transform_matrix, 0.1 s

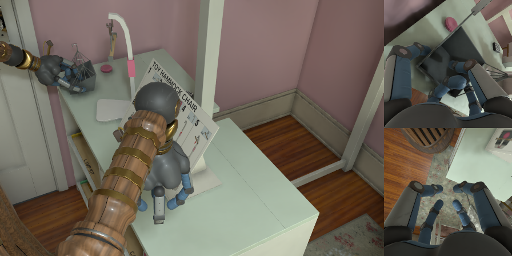R 450 -56 292, -1 0 -100, 99 16 -1, 43, tips 0 -31 178, 31 0 179, 0 31 179, -31 0 179. L 30 787 28, 68 40 -62, 53 31 79, 0, tips 0 15 179, 68 0 179, 0 26 113, -68 0 180. Base. Camera 512 -660 1038, 1 76 -65, 100 3 5
right matrix: -0.161 0.987 -0.009 0.450 0.987 0.161 0.002 -0.056 0.004 -0.008 -1.000 0.292; gripper: 0.043; thumb: 0.000 -0.031 0.178; index: 0.031 0.000 0.179; middle: 0.000 0.031 0.179; ring: -0.031 0.000 0.179
left matrix: -0.509 0.530 0.679 0.030 0.861 0.315 0.399 0.787 -0.002 0.788 -0.616 0.028; gripper: 0.000; thumb: 0.000 0.015 0.179; index: 0.068 0.000 0.179; middle: 0.000 0.026 0.113; ring: -0.068 0.000 0.180
base: 0.000 0.000 0.000

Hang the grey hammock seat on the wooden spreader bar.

right matrix: -0.161 0.987 -0.009 0.450 0.987 0.161 0.004 -0.056 0.005 -0.008 -1.000 0.292; gripper: 0.042
left matrix: -0.509 0.529 0.679 0.030 0.861 0.315 0.399 0.787 -0.002 0.788 -0.616 0.030; index: 0.055 0.000 0.178; middle: 0.000 0.026 0.114; ring: -0.055 0.001 0.179
